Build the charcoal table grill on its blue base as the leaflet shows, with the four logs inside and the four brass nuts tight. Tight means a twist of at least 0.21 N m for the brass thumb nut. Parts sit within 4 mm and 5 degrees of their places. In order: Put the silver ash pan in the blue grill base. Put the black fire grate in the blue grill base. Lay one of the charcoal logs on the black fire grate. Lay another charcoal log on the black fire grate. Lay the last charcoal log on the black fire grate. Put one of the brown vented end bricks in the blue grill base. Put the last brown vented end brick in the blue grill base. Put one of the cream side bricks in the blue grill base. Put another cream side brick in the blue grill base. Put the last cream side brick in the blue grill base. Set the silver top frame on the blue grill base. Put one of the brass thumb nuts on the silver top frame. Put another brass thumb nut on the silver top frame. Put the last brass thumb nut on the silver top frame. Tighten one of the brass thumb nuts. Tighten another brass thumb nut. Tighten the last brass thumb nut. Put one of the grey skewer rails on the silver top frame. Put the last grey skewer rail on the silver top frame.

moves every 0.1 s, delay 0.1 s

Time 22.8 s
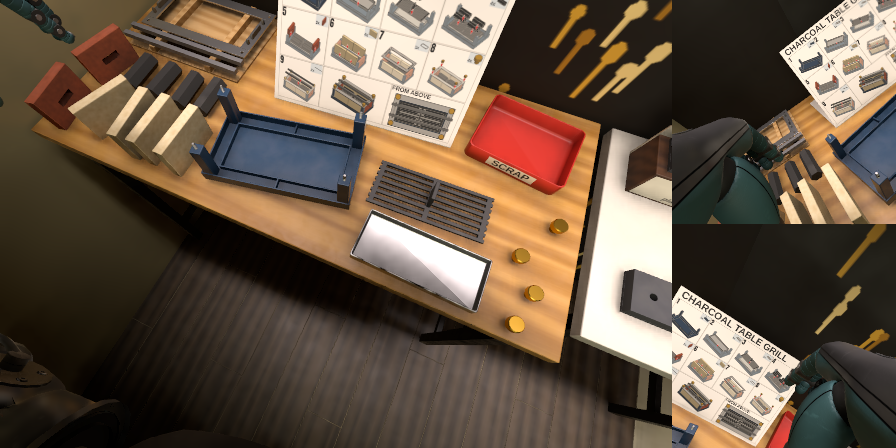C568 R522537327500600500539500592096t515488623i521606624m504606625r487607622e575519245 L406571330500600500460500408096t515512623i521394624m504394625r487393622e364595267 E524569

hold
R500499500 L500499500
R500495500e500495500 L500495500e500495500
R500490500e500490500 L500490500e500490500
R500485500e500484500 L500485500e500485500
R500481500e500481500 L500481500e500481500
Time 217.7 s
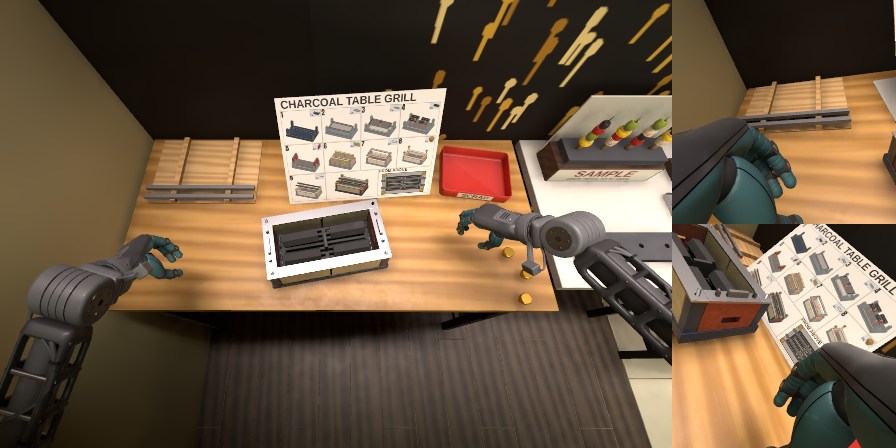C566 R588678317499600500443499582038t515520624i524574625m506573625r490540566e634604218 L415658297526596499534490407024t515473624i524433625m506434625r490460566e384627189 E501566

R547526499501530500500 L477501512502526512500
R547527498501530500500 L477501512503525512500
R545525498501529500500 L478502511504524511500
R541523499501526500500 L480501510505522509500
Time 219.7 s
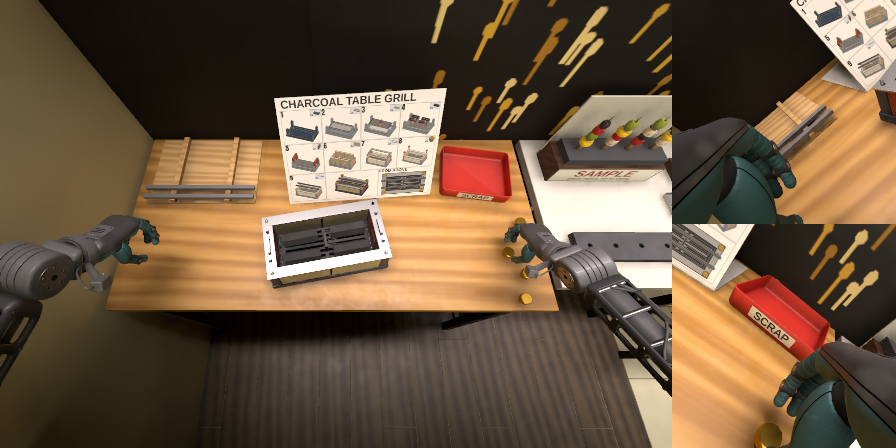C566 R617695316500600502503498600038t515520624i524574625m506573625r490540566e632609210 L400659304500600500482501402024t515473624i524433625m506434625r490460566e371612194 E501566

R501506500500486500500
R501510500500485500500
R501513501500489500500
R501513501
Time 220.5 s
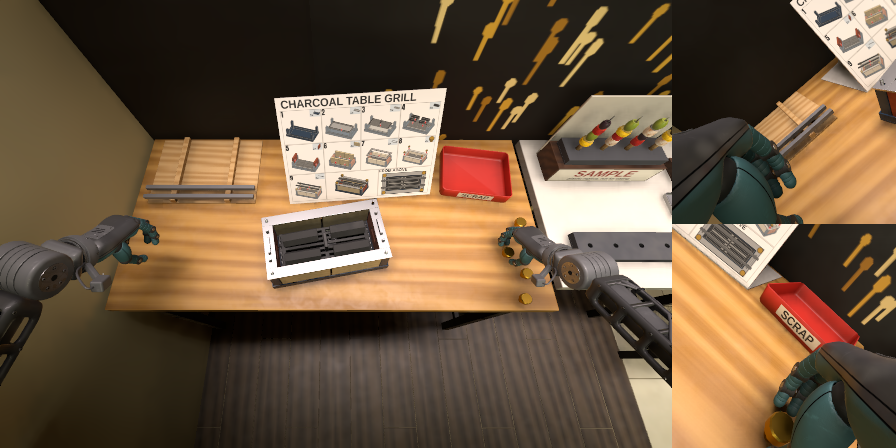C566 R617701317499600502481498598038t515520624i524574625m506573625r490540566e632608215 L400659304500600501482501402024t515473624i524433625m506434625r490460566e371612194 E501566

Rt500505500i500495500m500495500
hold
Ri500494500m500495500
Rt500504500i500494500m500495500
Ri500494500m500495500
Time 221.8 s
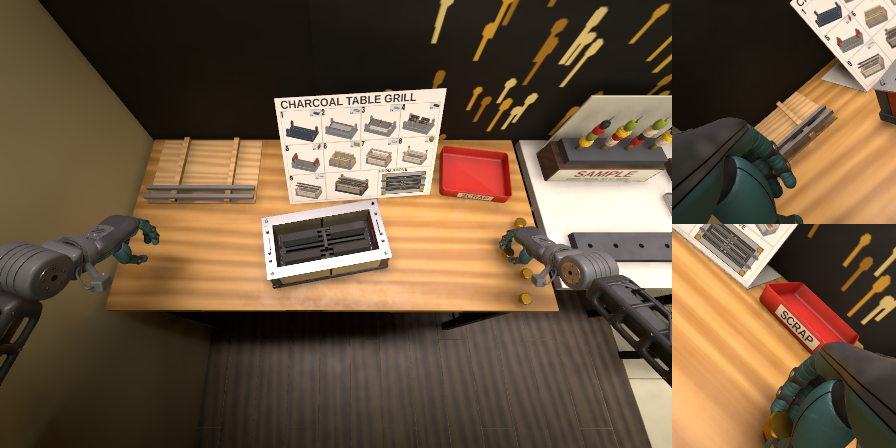C566 R617701317499600502481498598021t515528624i524563626m506564625r490540562e632608215 L400659304500600500482501402024t515473624i524433625m506434625r490460566e371612194 E501566

R498494499t501514496r500500497
R494488499500498500500
R484480498500494500500m499493497r500501497
R472475497500490500500
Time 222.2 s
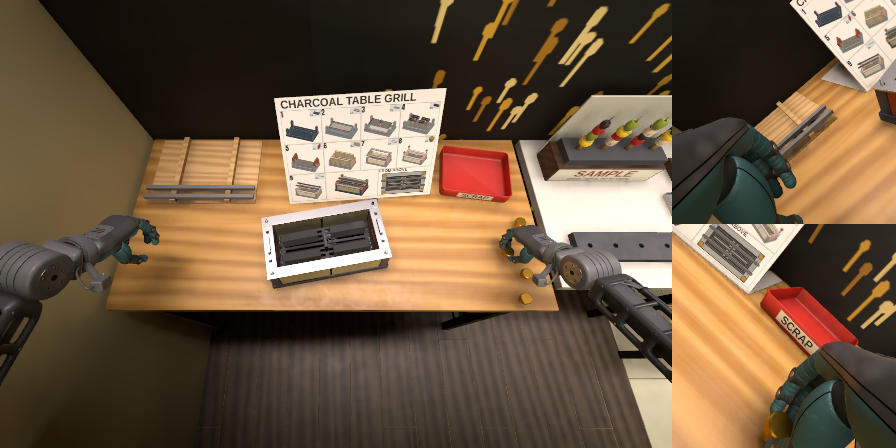C566 R614696316499600502478498597020t515528624i524563626m506564625r490541558e634605214 L400659304501600500482501402024t515473624i524433625m506434625r490460566e371612194 E501566

R462471495500487500500
R456470495500485501500r500501499
R454470494500484501500
R453470494500484500500
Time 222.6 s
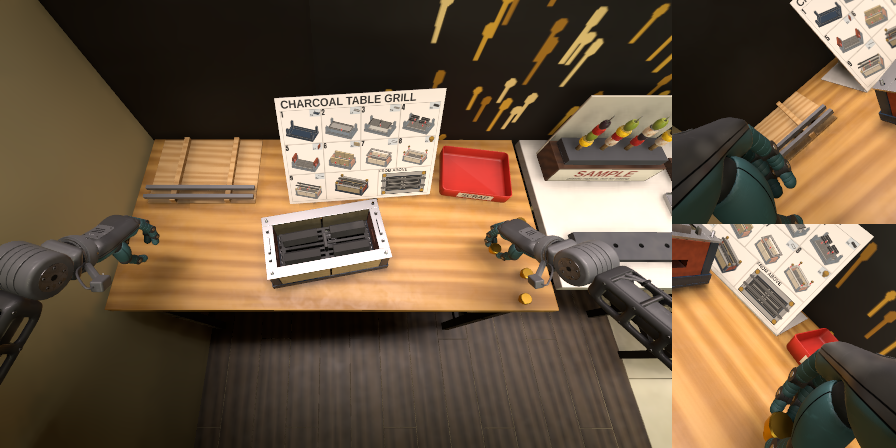C566 R597684314499600502458497591020t515528624i524563626m506563625r490542557e636600214 L400659304500600500482501402024t515473624i524433625m506434625r490460566e371612194 E501566

R451472494500484500500r500501499
R450475494499483500500
R449478493499483501500
R448480494500482501500
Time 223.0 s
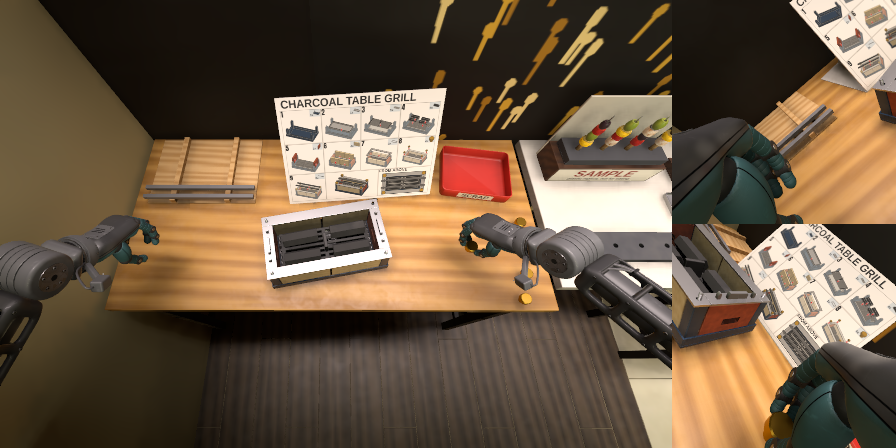C566 R576673311498600502438498578020t515528624i524563626m506563625r490543556e635601217 L400659304500600500482501402024t515473624i524433625m506434625r490460566e371612194 E501566

R447484493500482501500
R446488493500482500500
R446491493500482500500
R445493494500481500500
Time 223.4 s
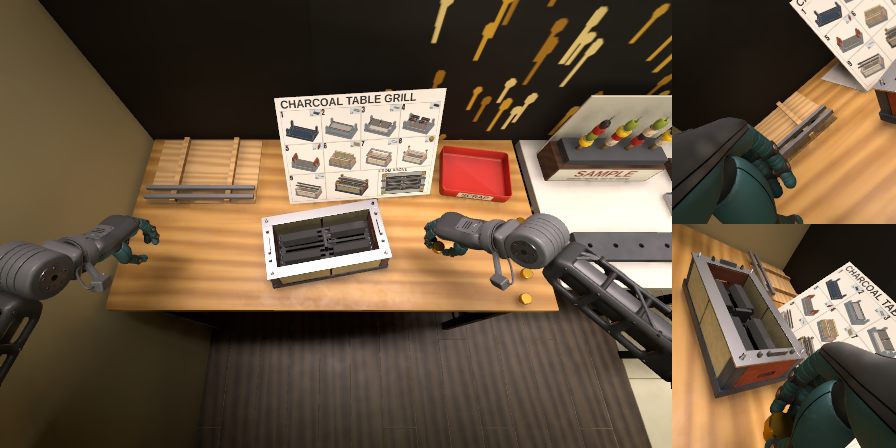C566 R556668308498600502421497561020t515528624i524563626m506563625r490543556e631607222 L400659304500600500482501402024t515473624i524433625m506434625r490460566e371612194 E501566

R445496493500481501500
R444499493500481501500
R445500493499481500500
R445499494500481500500
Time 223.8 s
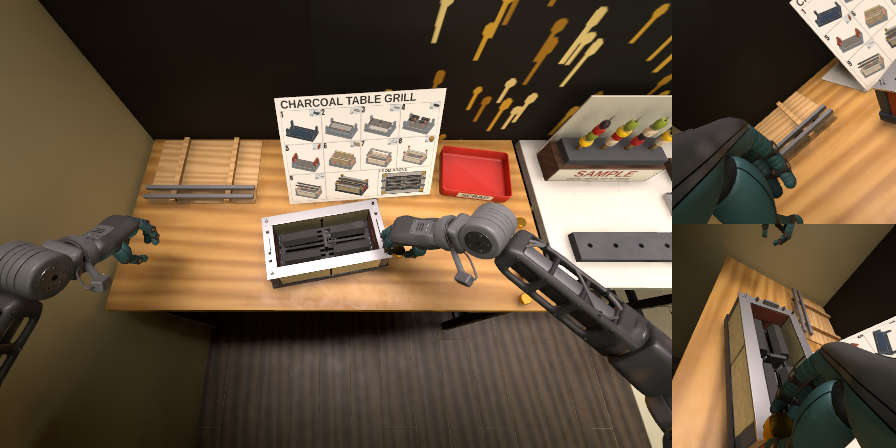C566 R530667305497600500406497534020t515528624i524563626m506563625r490543556e618618235 L400659304500600500482500402024t515473624i524433625m506434625r490460566e371612194 E501566

R445499493500482500500
R444500492500482500500
R444500493500481500500
R445499493500481500500
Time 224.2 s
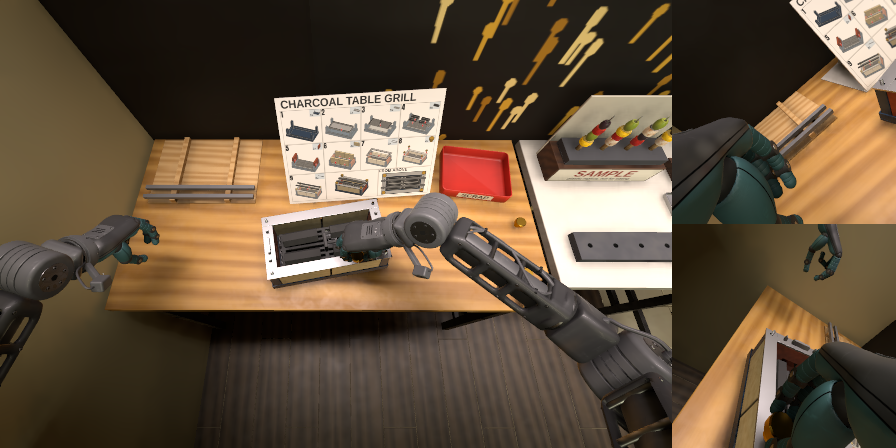C566 R506667302497600500400497507020t515528624i524563626m506563625r490543556e602624248 L400659304500600500482500402024t515473624i524433625m506434625r490460566e371612194 E501566

R445499493500481500500
R445499493500482501500
R445500493500482501500
R445500493500482500500
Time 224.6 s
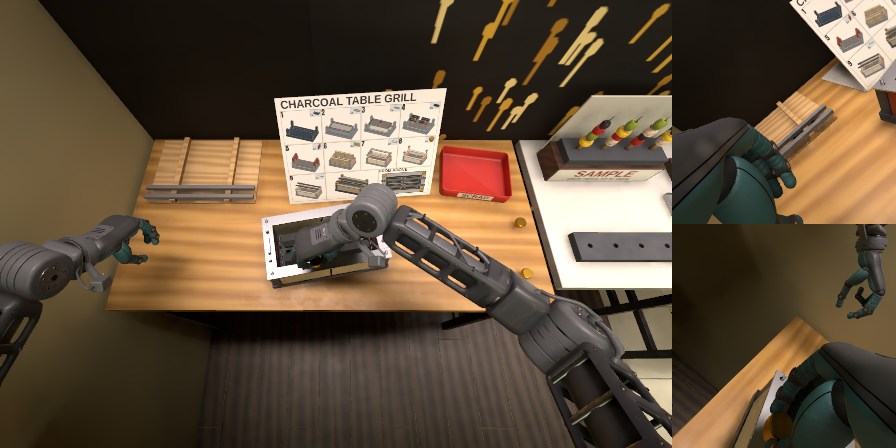C566 R483667299497600499402497480020t515528624i524563626m506563625r490543556e582625258 L400659304500600500482500402024t515473624i524433625m506434625r490460566e371612194 E501566

R447501493500482500500
R452502494500484500500
R468507496500489500500
R483509498501494500500
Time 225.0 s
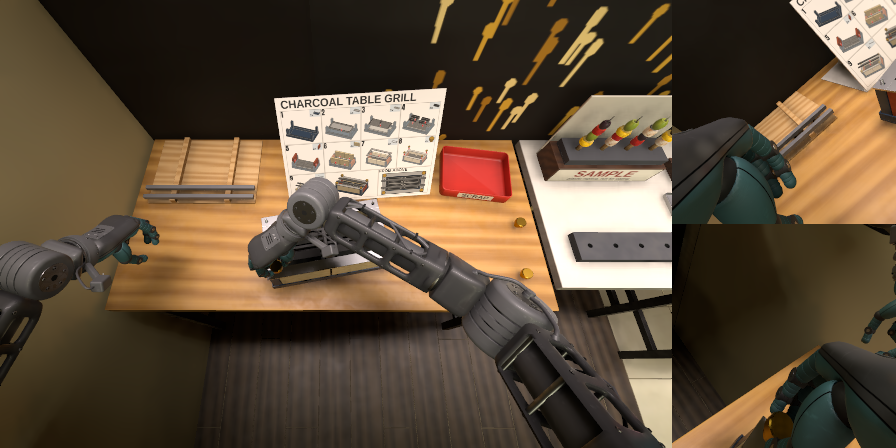C566 R464668297498600498409497458020t515528624i524563626m506563625r490543556e561622264 L399659304500600500482500402024t515473624i524433625m506434625r490460566e371612194 E501566

R495508499
hold
R500500500500500501500
hold
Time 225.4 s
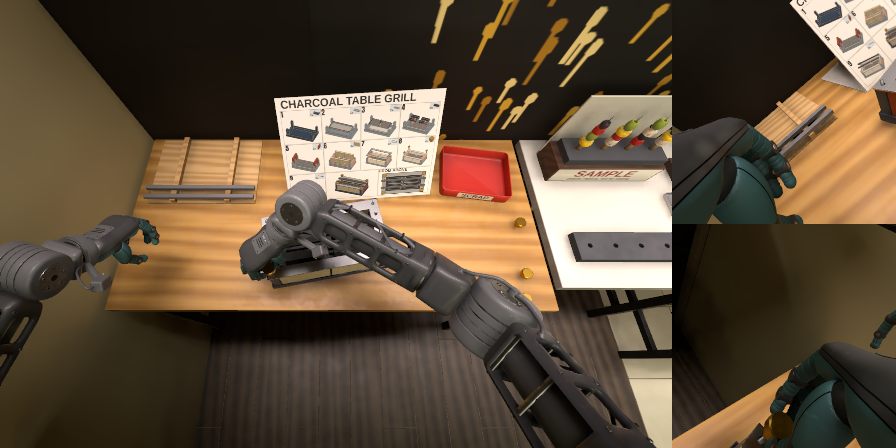C566 R462670296497600499410497456020t515528624i524563626m506563625r490543556e560622264 L400659304500600500482501402024t515473624i524433625m506434625r490460566e371612194 E501566

hold
R500502501
R501505501
R501505501499500499500
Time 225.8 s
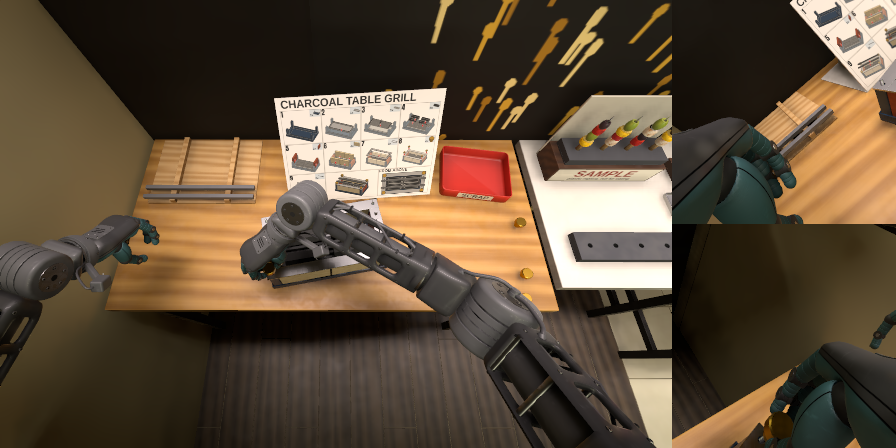C566 R462671297497600499410497456020t515528624i524563626m506563625r490543556e560623264 L400659304500600500482501402024t515473624i524433625m506434625r490460566e371612194 E501566

R501504501
R499502500500500500500
R499501498
R500501498
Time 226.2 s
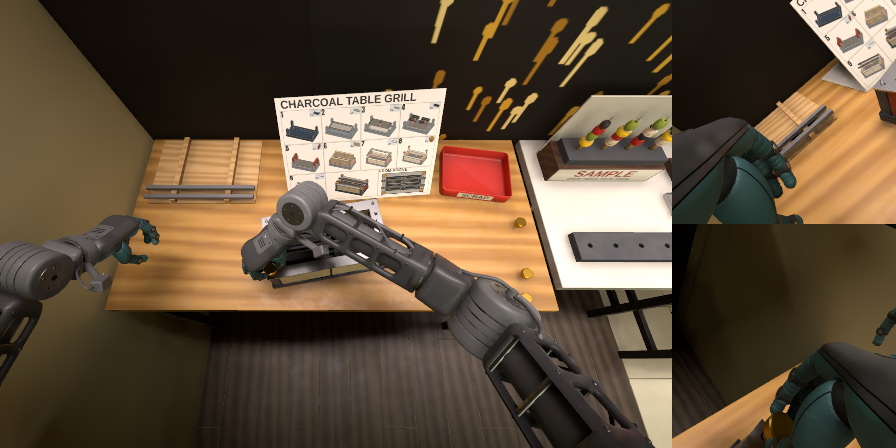C566 R462672296497600498410497456020t515528624i524563626m506563625r490543556e559623264 L400659304500600500482501402024t515473624i524433625m506434625r490460566e371612194 E501566

R502501499t502514496i498492497
R501501500
R500502501
R500503501
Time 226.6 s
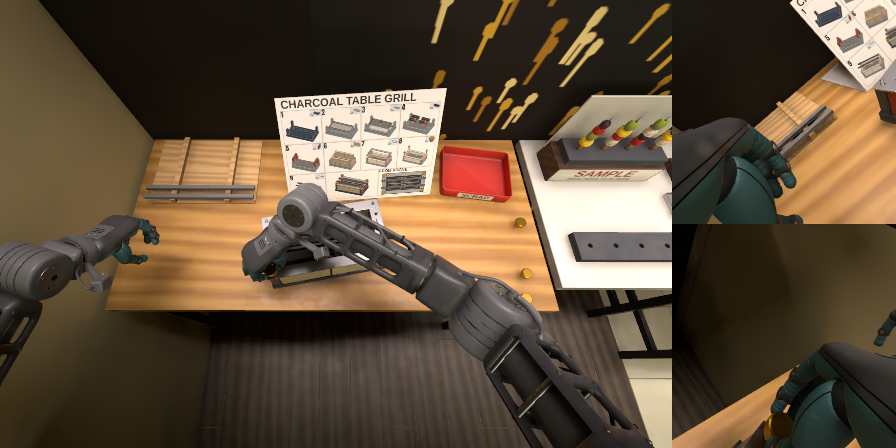C566 R462673296497600498410497456020t515528624i524563625m506563625r490543556e559623263 L400659304500600500482501402024t515473624i524433625m506434625r490460566e371612194 E501566

R500503501
R500503500
hold
hold
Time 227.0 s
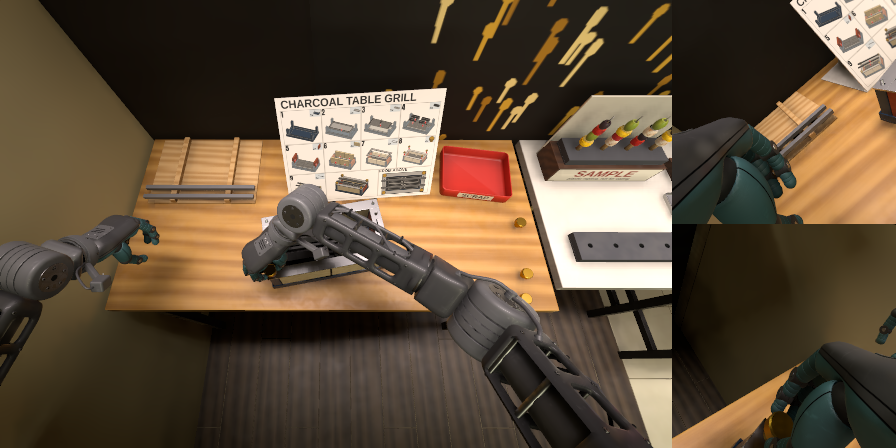C566 R462674296497600498410497456022t516527624i524564625m506564625r490543556e559623263 L400659304500600500482501402024t515473624i524433625m506434625r490460566e371612194 E501566

Rt501510498i499493498m500495498
Rt500503499i500498499m500498499
Rt500499500i500501500m500501500
Rt500497500i500503500m500503500
Rt500495500i500505500m500505500
Rt500492500i500509500m500509500r500498504
Rt500496500i500507500r500499505
Rr500499506
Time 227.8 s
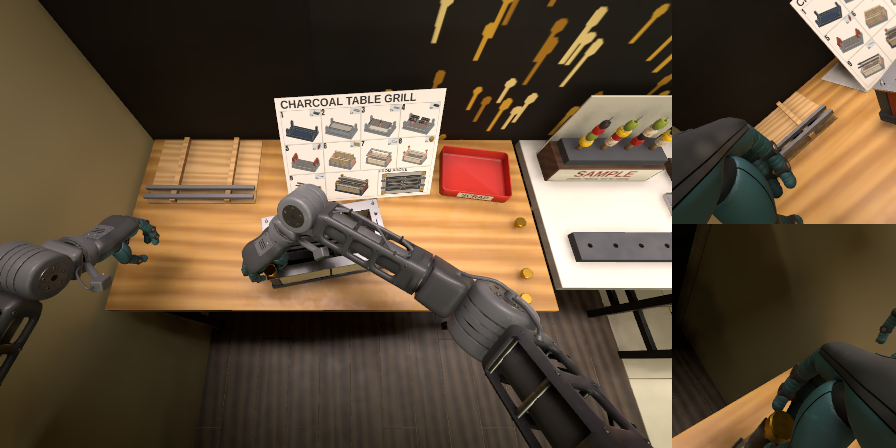C566 R462674296498600498410497456036t515521624i524572625m506572625r490542558e559623263 L400659304500600500482501402024t515473624i524433625m506434625r490460566e371612194 E501566

Rm501501500r500499506
hold
R500498500i500499500r500499503
R501493500500501500500
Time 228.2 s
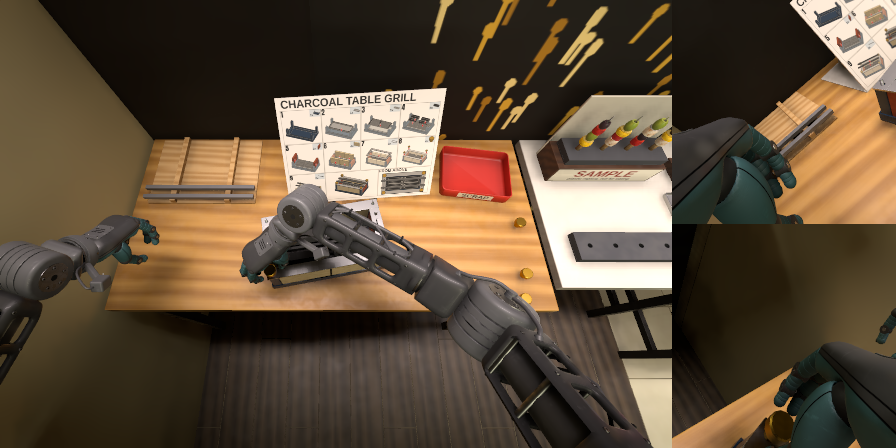C566 R462674296497600498410497456038t515520624i524574625m506574625r490541565e559623263 L400659304500600500482501402024t515473624i524433625m506434625r490460566e371612194 E501566

R505486500500503500500e510496504
R517478499500508500500
R531475498500515500500
R545481497500522500500
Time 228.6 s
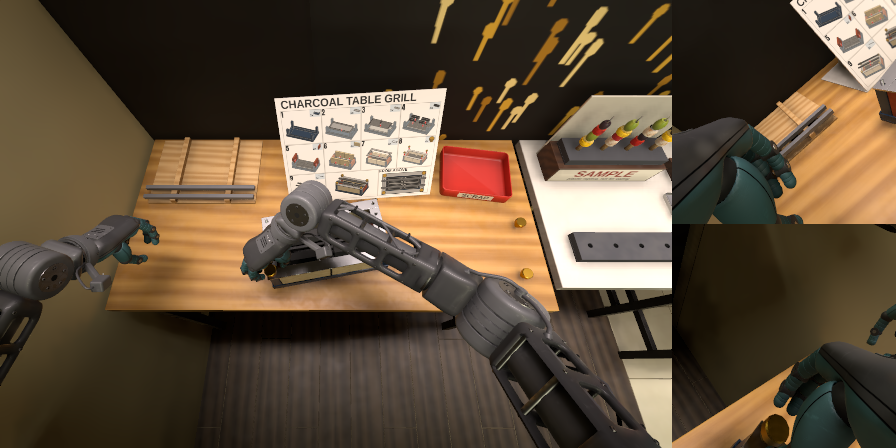C566 R467667296497600499407497464038t515520624i524573625m507574625r490540566e569623263 L400659304500600501482501402024t515473624i524433625m506434625r490460566e371612194 E501566

R552489496500525500500
R555497496499527500500
R555501496499527500500
R555503496500527500500
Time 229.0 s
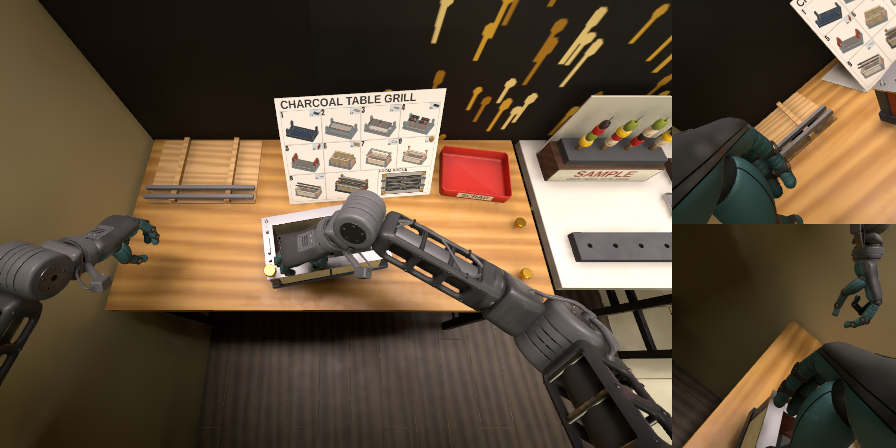C566 R489663295497600499400497501038t515520624i524573625m507574625r490540566e594625251 L400659304501600501482501402024t515473624i524433625m506434625r490460566e371612194 E501566

R555505496500527500500
R555507496500527500500
R555509496500527500500
R554510496500527499500
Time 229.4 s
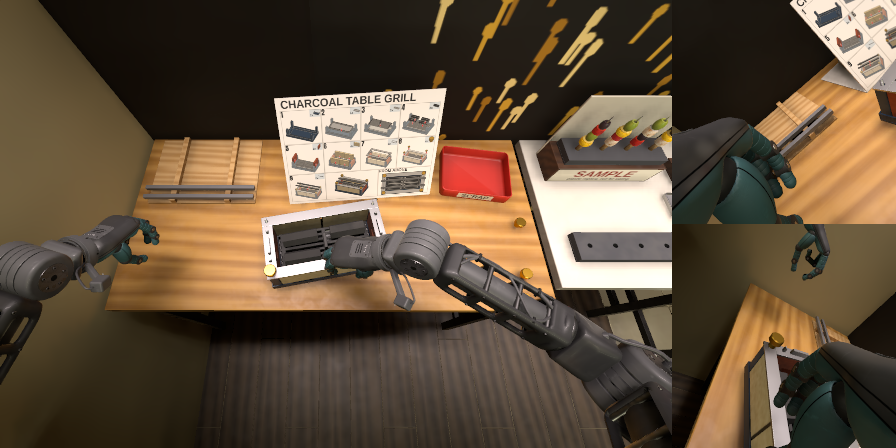C566 R512665293497600501408497539038t515520624i524573625m507574625r490540566e614623234 L400659304501600501482501402024t515473624i524433625m506434625r490460566e371612194 E501566

R554511496499527499500
R554512496500527500500
R554514496500527500500
R553515496500526500500
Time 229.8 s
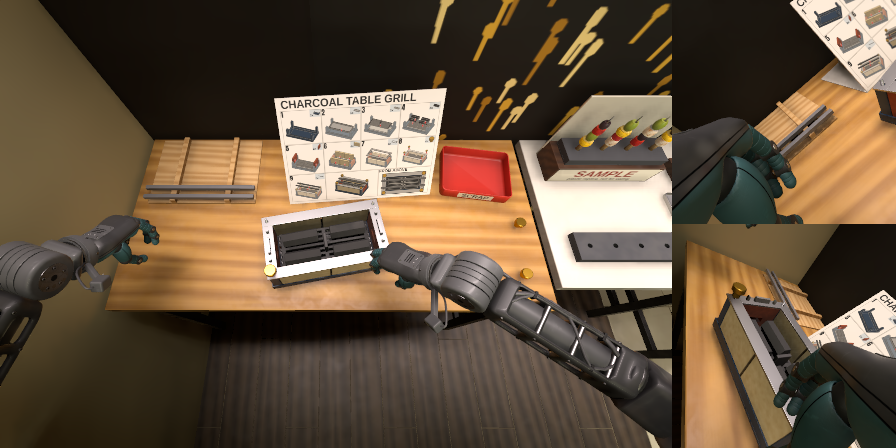C566 R535670291497600501431497572038t515520624i524573625m507574625r490540566e627615217 L400659304501600501482501402024t515473624i524433625m506434625r490460566e371612194 E501566

R553516496500526499500
R553516496500527499500
R553515496500527500500
R553515496500527500500
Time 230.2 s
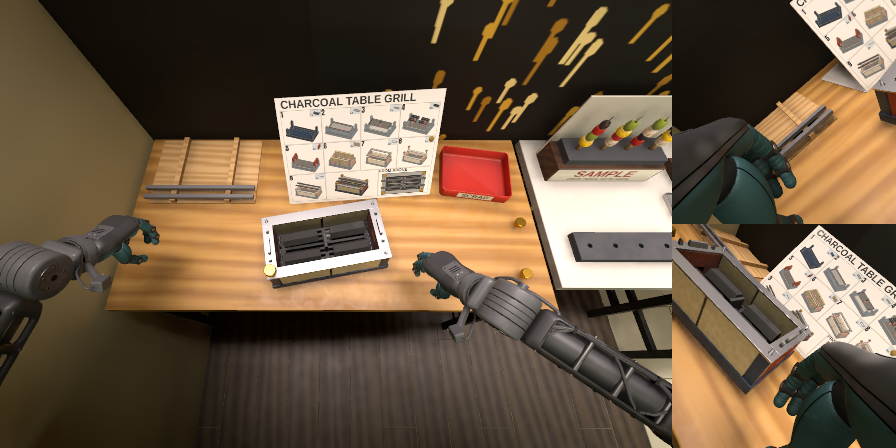C566 R557676290498600502463498593038t515520624i524573625m507574625r490540566e634607205 L400659304501600501482501402024t515473624i524433625m506434625r490460566e371612194 E501566

R553515496500526499500
R553516496500526499500
R553516497500527500500
R553515497500527500500e502493487
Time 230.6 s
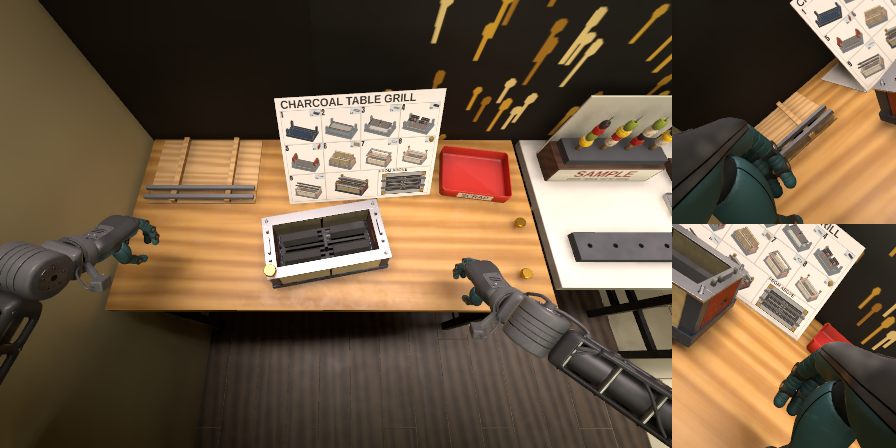C566 R580683288499600502501498600038t515520624i524573625m507574625r490540566e636601197 L400659304501600501482501402024t515473624i524433625m506434625r490460566e371612194 E501566

R553515496500527499500e501496489
R554515496500527499500
R553516496500526499500
R550514497500525500500
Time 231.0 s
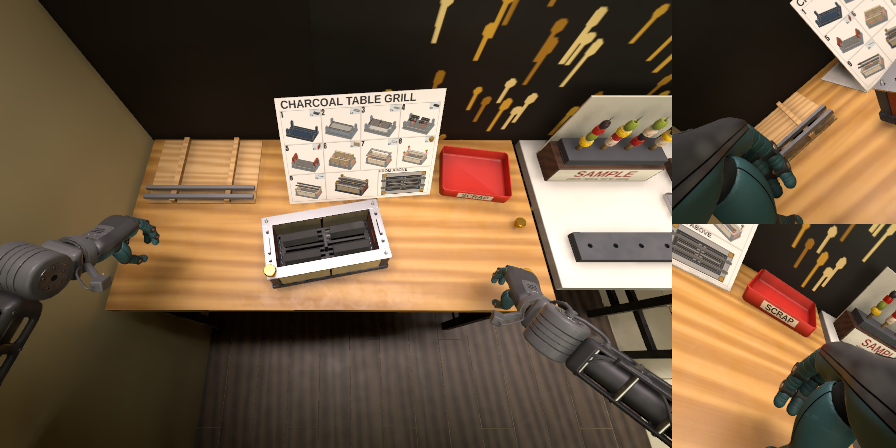C566 R600688287500600502535498594038t515520624i524573625m507574625r490540566e636600194 L400659304501600500482501402024t515473624i524433625m506434625r490460566e371612194 E501566

R546513497500523500500
R534510497500518499500
R522506498500511499500e497505499
R510502500500505499500
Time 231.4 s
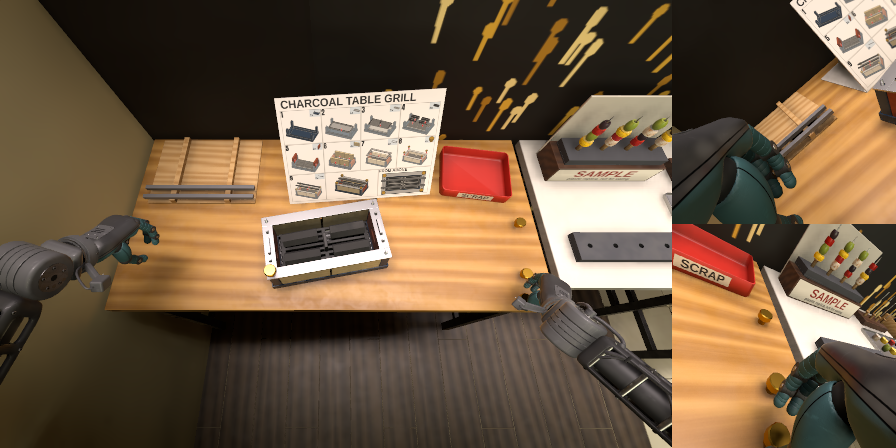C566 R620694285501600501564498576038t515520624i524573625m507574625r490540566e634604190 L400659304500600500482501402024t515473624i524433625m506434625r490460566e371612194 E501566

hold
hold
R499500500500500500500
R500500500
